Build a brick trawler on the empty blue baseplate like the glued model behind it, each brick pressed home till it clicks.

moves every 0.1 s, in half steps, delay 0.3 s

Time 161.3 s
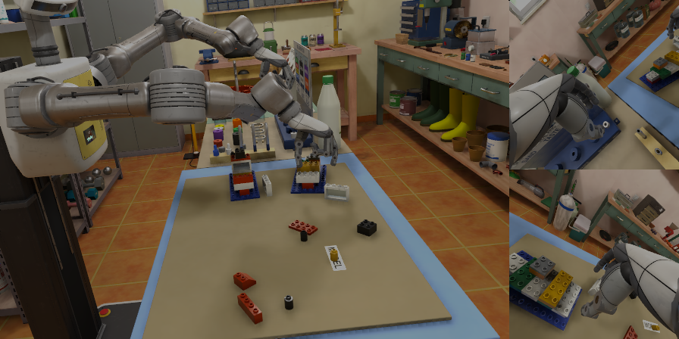C522 R528607512500600500599500486048t511504634i516591636m507547580r489544571e453540441 L508575612500600500401500517044t514479634i526419635m507419635r489456571e412516671

R492508392500492502500t502509500i500495500e455498437
R494508391500494500500t501508500i500496500e454498441
R494508391500494500500t501504500i500499499e455494449
R492508394500492500500t500508498i501487497m500500499r500500499
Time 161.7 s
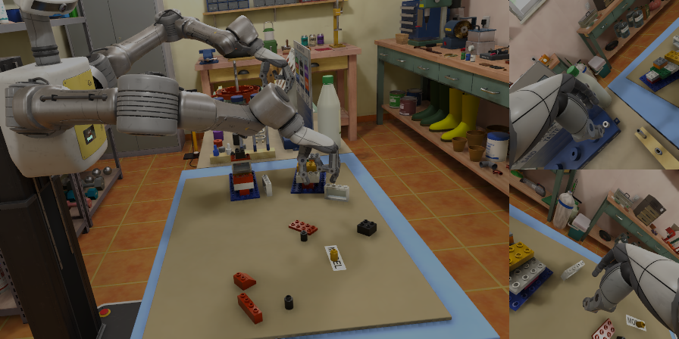C522 R527609489500600500600500491030t513516634i516579636m507547580r489544571e443538424 L508575612500600500401500517044t514479634i526419635m507419635r489456571e412516671

R492506394500492500500t500499500i500499500m500500501r500500501
R494508391500494500500t500501501m500500501
R494508393500494500500t500506499i500496499m500501500r500500499
R493506400500492498500t502521495i502481494m500500497r500500497e467490475
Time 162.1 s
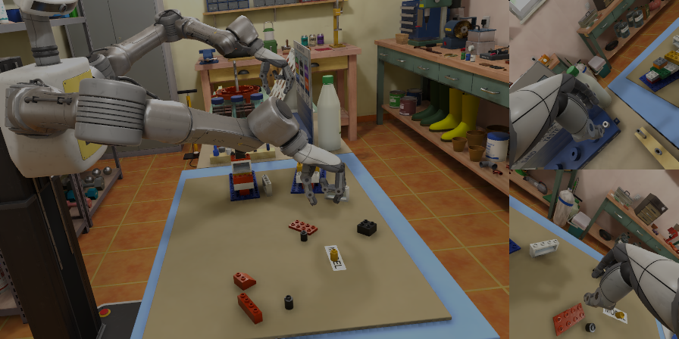C522 R526612465500600500600500497019t514525634i517574635m507547580r489544571e432537411 L508575612500600500401500517044t514479634i526419635m507419635r489456571e412516671

R493504420t500501500i499502500m499500500r500499500
R494502442500496500500t499494502m500500501r500500501
R497502472r500500502
R499498492
